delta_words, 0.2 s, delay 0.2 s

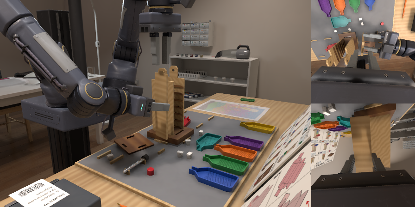R 6 200 681, 73 25 63, -65 0 76, 47. L 14 74 688, 0 100 0, -75 0 -66, 26. Base. Camera 354, 0 28 96, 100 1 0

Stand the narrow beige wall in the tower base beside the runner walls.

R right 0 close 10 L right 1 down 14 away 1 tipaway 0 B500500500
